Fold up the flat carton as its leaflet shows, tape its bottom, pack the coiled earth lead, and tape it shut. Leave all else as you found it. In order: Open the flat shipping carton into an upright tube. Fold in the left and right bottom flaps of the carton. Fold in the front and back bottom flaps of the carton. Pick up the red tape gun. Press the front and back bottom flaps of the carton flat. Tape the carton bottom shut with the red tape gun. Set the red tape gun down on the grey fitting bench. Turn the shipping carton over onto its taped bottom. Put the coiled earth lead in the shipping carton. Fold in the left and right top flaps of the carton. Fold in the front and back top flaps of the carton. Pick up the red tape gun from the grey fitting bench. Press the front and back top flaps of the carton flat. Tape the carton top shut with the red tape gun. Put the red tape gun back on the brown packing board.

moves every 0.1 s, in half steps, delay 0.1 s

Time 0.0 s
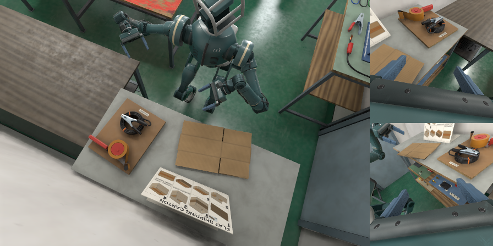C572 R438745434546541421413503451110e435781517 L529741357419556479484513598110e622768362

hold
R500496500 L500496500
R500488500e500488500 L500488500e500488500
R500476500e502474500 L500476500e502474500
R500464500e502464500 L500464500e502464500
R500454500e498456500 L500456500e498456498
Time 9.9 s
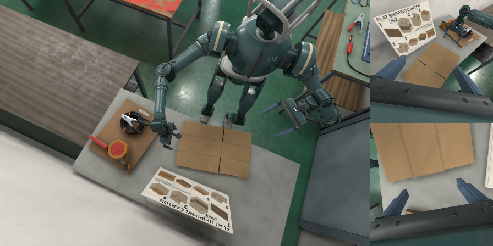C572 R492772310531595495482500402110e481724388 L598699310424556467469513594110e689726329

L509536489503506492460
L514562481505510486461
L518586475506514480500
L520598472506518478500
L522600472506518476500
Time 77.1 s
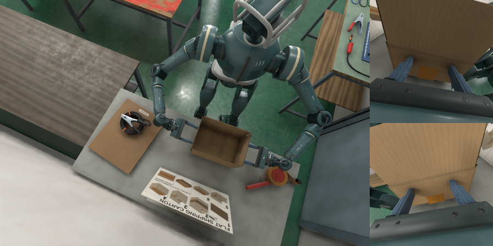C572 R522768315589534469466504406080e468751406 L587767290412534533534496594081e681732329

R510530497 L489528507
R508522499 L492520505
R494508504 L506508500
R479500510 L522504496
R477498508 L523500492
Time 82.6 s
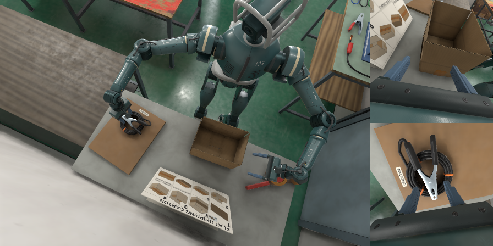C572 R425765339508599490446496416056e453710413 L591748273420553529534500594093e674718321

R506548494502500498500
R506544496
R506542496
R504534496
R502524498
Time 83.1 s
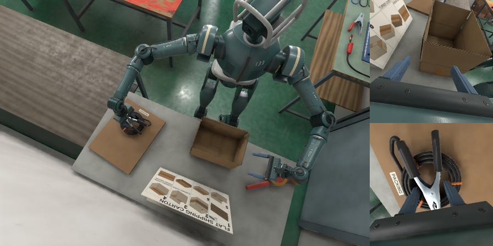C572 R427779338512599493446500416056e454714409 L591748273420553528534501594093e674718321

R500512498
R500504500
hold
hold
R500500500500500500460
R500500500500500500460
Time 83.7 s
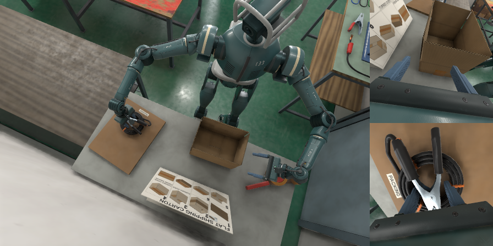C572 R428781338512599493446500416056e454715408 L591748273420553529534500594093e674718321

R500500500500500500460
R500500498500500500460
R498500498500500500490
R498500498498500500490
R498500498500500500490
R498498498
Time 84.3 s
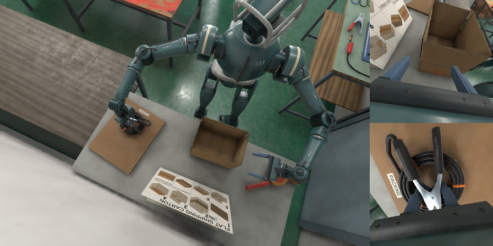C572 R428781338512599493447500416041e454715409 L591748273420553529534501594093e674718321

R498490498498500502500
R498478498
R500454498496500504500
R504428498494500506500
R510408495491500507500
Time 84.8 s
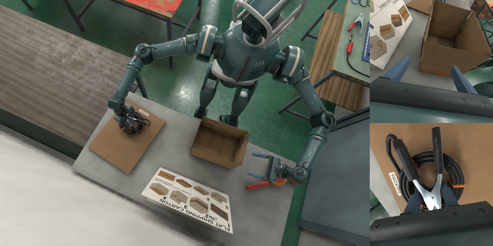C572 R427776338510599491447498415041e453714410 L591748273420553529534500594093e674718321

R525404492491498507500
R545414488489498507500 L502500500
R564424481490496505500
R578434478490496503500
R586436475490496503500
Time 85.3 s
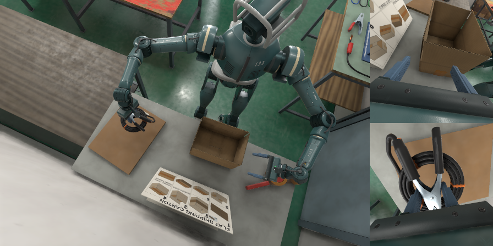C572 R438754334503598483449487415041e452708416 L591748273420553529534500594093e674718321

R588440475490494503500
R588438475488494503500
R588440475488494503500e499484482
R588438475490494503500e504484474
R590442475490496503500e505484466
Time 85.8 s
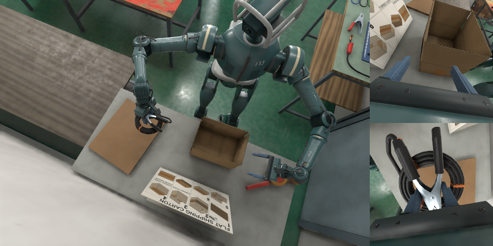C572 R460740328501597474453477415041e452706415 L591748273420553529534500594093e674718321

R590448475490496503500e505488462
R592456475494494502500e510484451
R596470476496494498500
R602482474498494496500
R604492474500494494500
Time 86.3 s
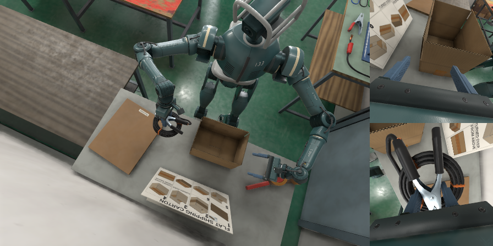C572 R485729321500595468457471414041e455702403 L591748273420553529534500594093e674719321

R604498474500494494500
R604498474501492492500
R606498474501492492500
R604498476502494494500
R602498476502494494500
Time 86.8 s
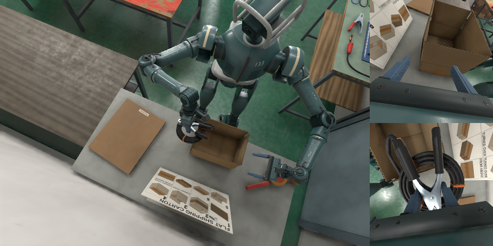C572 R517729313508595470461476411041e462701383 L591748273420553529534500594093e674719321

R602496474501494492500
R600498476501494492500
R592498479500494494500e550488448
R574496484500496496500
R549494490500496496500
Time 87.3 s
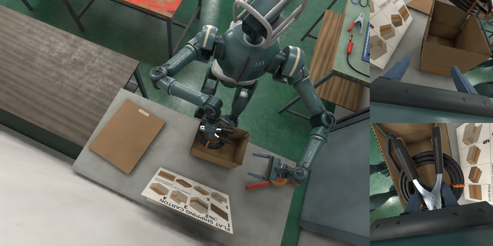C572 R543730306515595473465480409041e476699366 L591748273420553529534500594093e674719321

R527494494
hold
R502494500
hold
hold
R500516502502500500500
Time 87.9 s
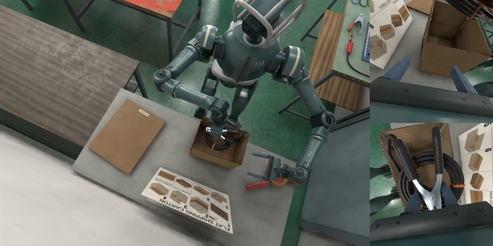C572 R548730305516595474466481408041e481699362 L591748273420553529534500594093e674719321

R500540502508500501500
R500570500514500501500
R498588498518500501500
R498598500520500502500
R500598500518500501500
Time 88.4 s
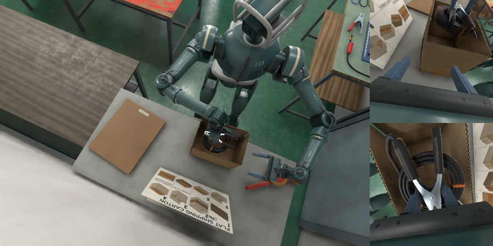C572 R548745305515597483466489407041e482705360 L591748273420553529534500594093e674719321

R500596502512500501500
R500596502508500501500
R500588500504500500500
R500580500504500500500
R500560500
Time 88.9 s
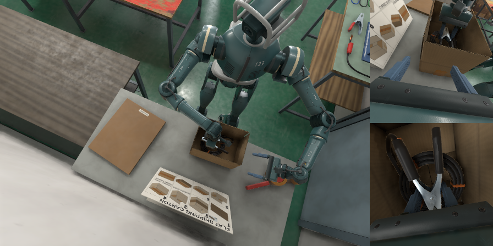C572 R548773305514599495466499406041e485718359 L591748273420553529534500594093e674719321

R500540502
R500522502
R500512500
R500504500
hold
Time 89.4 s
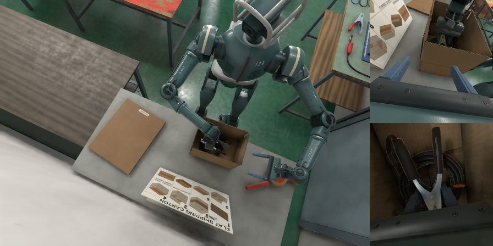C572 R548784305514599496466501406041e487724360 L591748273420553528534501594093e674719321

hold
R500496500
hold
hold
hold
R500494500
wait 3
R500500500500500500517
R500502500
R500506502
hold
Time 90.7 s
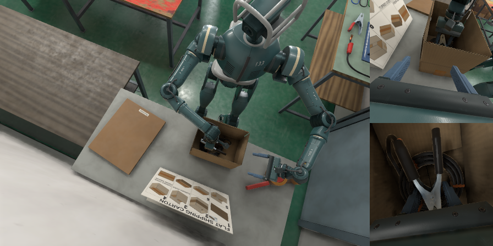C572 R548784305514599495466500406054e487724360 L591748273420553528534501594093e674718321

hold
R500500500
R500494500
R500482500
R500464500
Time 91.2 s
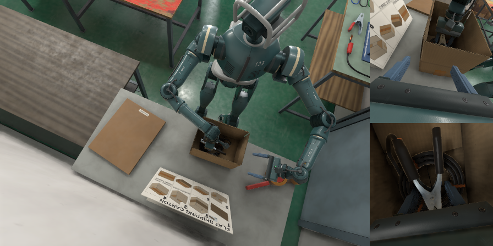C572 R548784305514599496466501406058e487724360 L591748273420553529534500594093e674719321

R500434500
R500410502
R502396502498500498500
R502392500497500492500
R502390500495500486500
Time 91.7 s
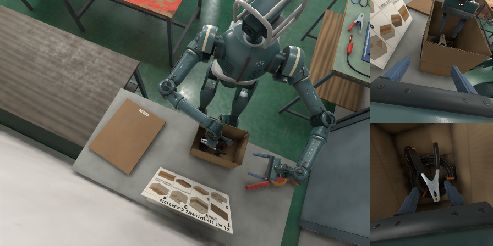C572 R548762305515599494466500406058e485715359 L591748273420553529534500594093e674719321

R502396502494500479500
R489412513492500475500
R474432526490500471500
R455460541489500467500
R440480549487500465500
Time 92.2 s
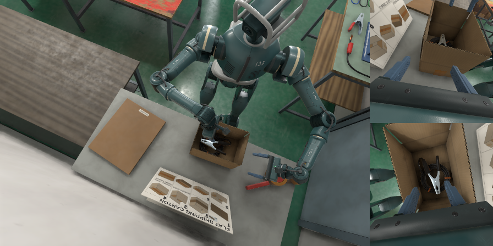C572 R545738309537592487466500406058e476709366 L591748273420553529534500594093e674719321

R433490555487500463500
R433500557487498463500
R437520555487498463500
R442540552489500463500
R448552546489500465500
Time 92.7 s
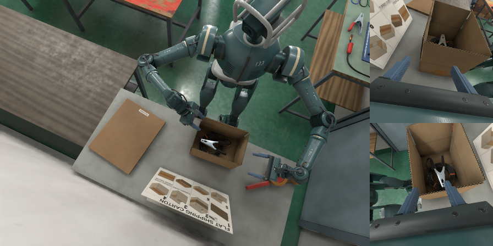C572 R527739324565572475466499406058e457718397 L591748273420553529534500594093e674719321

R455556539488500469500
R466546529492500477500
R478528518495498486500
R489514507499498492500
hold
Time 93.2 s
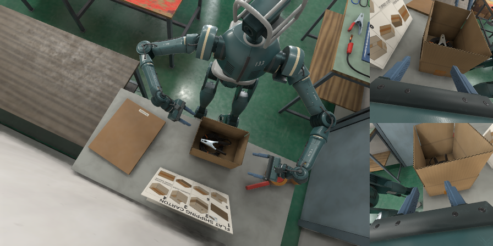C572 R517750332579553470465500406058e454721420 L591748273420553529534501594093e674719321

R500500500
hold
R502500500500500500534 L498500500
R508500497 L494500502
R512498495 L488500503
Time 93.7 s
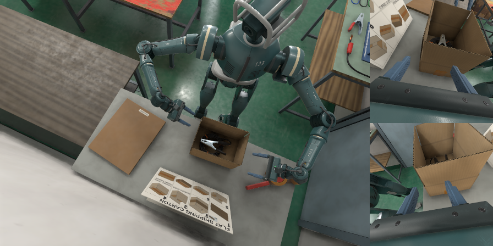C572 R517750332580553471465500406065e454721421 L591748273420553528534500594093e674719321

R515496493 L486500505
R517496491 L486500505502500500500
R517498491 L486502505
R517498491500498502500 L483502507
R527498490 L473500512
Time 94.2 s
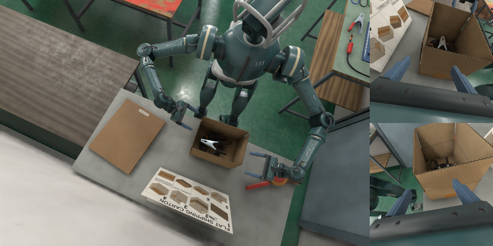C572 R521750330580553471465500406092e454723418 L587748274420553529534500594093e673719321

R535502487500500500500 L463500513
R539508485 L459508515
R541514485 L459516515
R552518482e509512465 L450518518
R558522481 L444520520
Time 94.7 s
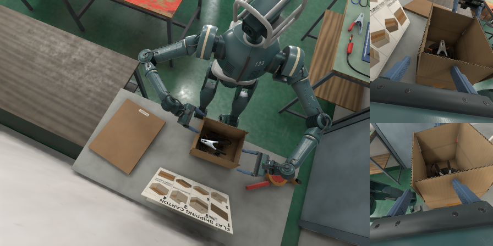C572 R531751326579553471466499406092e456726411 L577750278420553529534499594093e670720319

R552530482 L448530518
R539530487 L459532515
R525520492 L475520510
hold
L494502502
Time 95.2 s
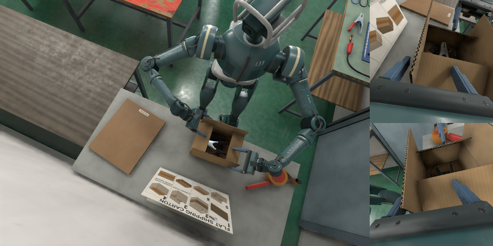C572 R541757322579553470465500406092e459730403 L568756281420553529534499594092e664723318

hold
R504504500 L494506500500500500460
R510518501 L488518495500498500460
R514532501 L483528489498498500460
R512538501 L483532481498498502460
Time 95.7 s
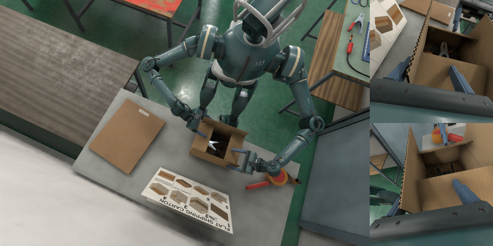C572 R542759322579553470465499406093e459731403 L566758281421553530535499594079e663724318

R506536500 L488528477498498502460
R502530502 L492520477498498500460
R500522502 L494512479500498498460
R498514502 L493508481500500500460
L495506486498500500462
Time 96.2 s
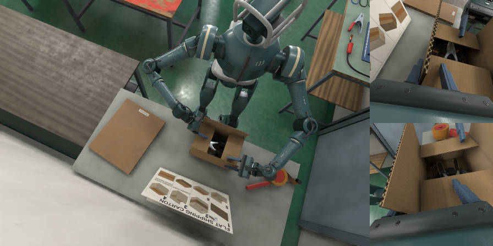C572 R543765322580553470466499406092e460734402 L563762276420553529534499594033e656726317

hold
L500504500496500500500
L502504504486500505500
L500504506475500508500
L500504506469500512500
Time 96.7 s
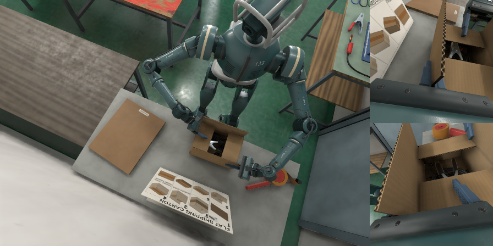C572 R543766322580553471466499406092e460734402 L563762274419553526534505594003e656727317

L500504506465500513500
L500506506463500513500
L498506506463500513500e537512517
L498506506463500513500
L498506506463500513500
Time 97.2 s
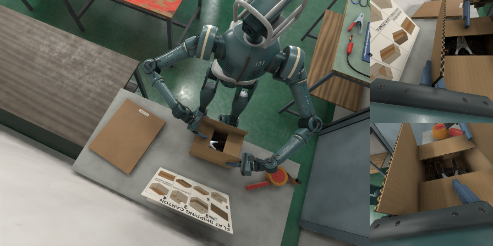C572 R543766322580553471466499406092e460735402 L563762275413548509531540586003e665730320

L498506506461500515500
R500498500502500502500 L498506506461498515500
R506472498505500508500 L498506506463498515500
R514442495507500517500 L498506506463500513500
R523426486508500523500 L498506502465496513500
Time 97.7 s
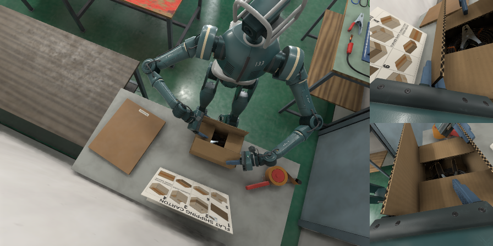C572 R544762322578556472467499406092e460733401 L564763276407537496525570567003e672736326

R528424478510502525500 L496506502467494511500
R520440474512502527500 L500504498479498510500
R516456469510502523500 L500504498
R509480463506500521500
R501500458505500516500
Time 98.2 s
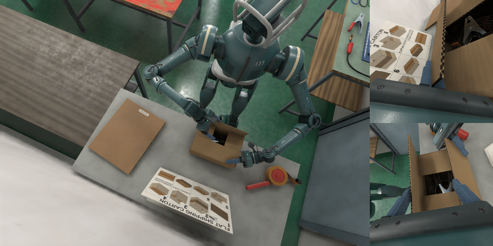C572 R549747317565572477466500406093e464723384 L564763276406531488520582553003e674741329

R493516457503502510500 L498504498500498502500
R489528457502502506500 L498504500
R487544463
R490554473
R493542485
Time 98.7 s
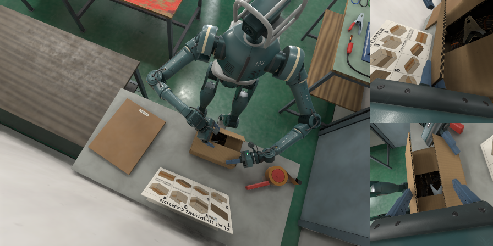C572 R548750307558579480467501406093e470721375 L564763276406531487520582553003e674741329

R496522494
hold
hold
L500502498500500500500
hold
hold
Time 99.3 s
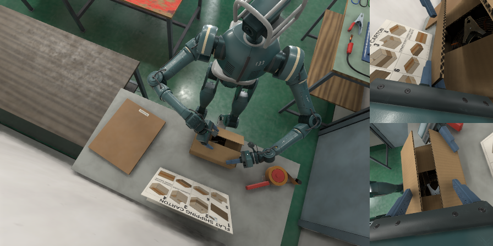C572 R548754305558579480466501406093e470723375 L564763276406531487520582554003e674741329

hold
L500502498500500500500
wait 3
R498512498 L500502498498500500514
R498516498 L500502498498500500513
R498516498
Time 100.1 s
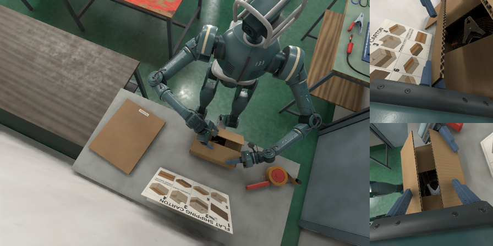C572 R548755305558579480466501406093e470723375 L564763276406532488520582554003e674740329

R498516500498500502497 L504504502
R498516500500500502496 L523498508500500504500
L545492510
L565486509
R498514500500500500500 L576482508
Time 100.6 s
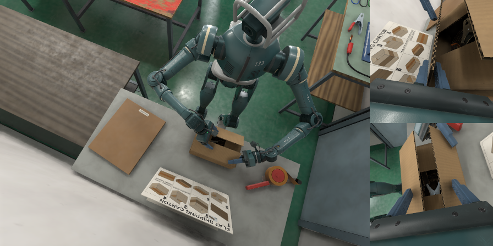C572 R548755305558579479466500406090e470724375 L568762277405529487518583553015e678741332

R498518500 L574484506502500498500
R498526500 L564484501504498496500
R498540502502500502505 L557490490511490491500
R498550502 L550498478519484487500
R500550502502500500496 L546504474523480484500
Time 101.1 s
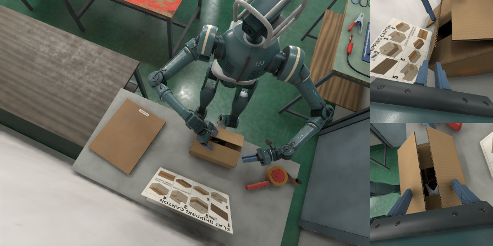C572 R548758305558579478466499406096e470725375 L586757278407533485519580557016e691734338

R500548506 L544506471526478480500
R502538506 L544506471526478480500
R500528504 L545506469526478480500
R500494504 L545506469526476480500
R500462504 L544506471524476480500
